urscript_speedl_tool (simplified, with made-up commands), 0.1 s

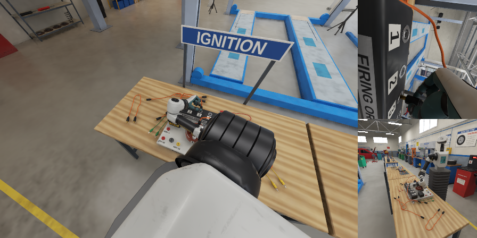R 145 614 519, 85 51 -12, 14 0 99, 4, tips 17 33 124, 16 59 125, 7 45 63, -11 43 56, -22 42 51. Base. Head -52 55. Camera 736, 0 82 57, 100 0 0

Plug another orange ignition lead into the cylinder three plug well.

speedl(in_tool([0.006, -0.001, 0.013, 0.00, 0.00, 0.00]), a=5)
rq_move(255)
set_thumb([0.000, 0.000, 0.000])
set_index([0.000, 0.000, 0.000])
set_middle([0.000, 0.000, 0.000])
set_ring([0.000, 0.000, 0.000])
set_little([0.000, 0.000, 0.000])
set_base([0.000, 0.000, 0.00])
set_head([0.00, 0.00])
